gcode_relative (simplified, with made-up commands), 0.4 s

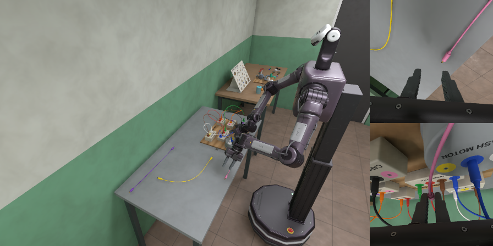R 517 -59 100, 72 -33 -61, 41 91 0, 11. L 440 325 93, 27 46 -85, -89 -22 -40, 36. Base. Camera 232 1292 1095, 39 -74 -56, -90 -44 -4

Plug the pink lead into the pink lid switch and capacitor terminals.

T1 G91 G1 X0.0 Y0.0 Z0.0 A0.0 B0.0 C0.0 S0.1
T2 G91 G1 X-9.9 Y0.6 Z-34.2 A17.2 B15.4 C-14.1 S35.7
